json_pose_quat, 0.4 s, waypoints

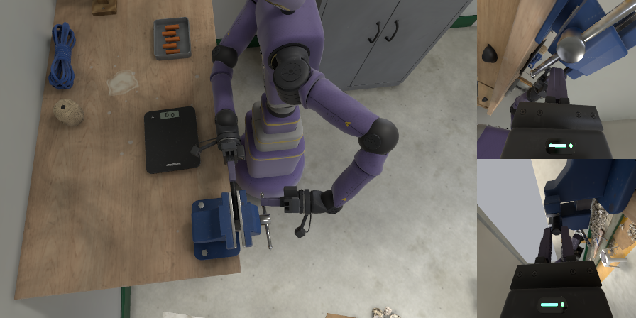R 224 358 988, 0 100 0, -1 0 -100, 15. L 141 423 944, 98 -15 -15, 20 52 83, 0. Camera 229 597 1761, -3 -35 -93, -99 11 -1
{"right": {"position": [0.224, 0.358, 0.988], "rotation": [0.706, -0.708, 0.001, 0.003], "gripper": 0.015}, "left": {"position": [0.141, 0.423, 0.944], "rotation": [0.593, 0.412, 0.637, 0.270], "gripper": 0.000}}

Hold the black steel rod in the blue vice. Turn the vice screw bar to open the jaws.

{"right": {"position": [0.223, 0.358, 0.988], "rotation": [0.707, -0.708, -0.001, 0.001], "gripper": 0.001}, "left": {"position": [0.141, 0.424, 0.914]}}
